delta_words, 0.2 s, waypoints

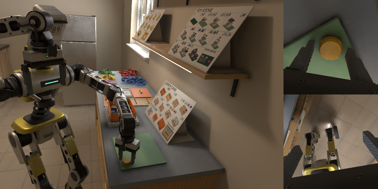R -310 244 638, 0 100 0, -57 0 -82, 110. L -28 665 779, 0 100 0, -91 0 42, 56. Base. Camera 697, 3 37 93, 100 -7 0

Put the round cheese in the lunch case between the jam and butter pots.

R right 0 L down 5 tipaway 0 B500500500
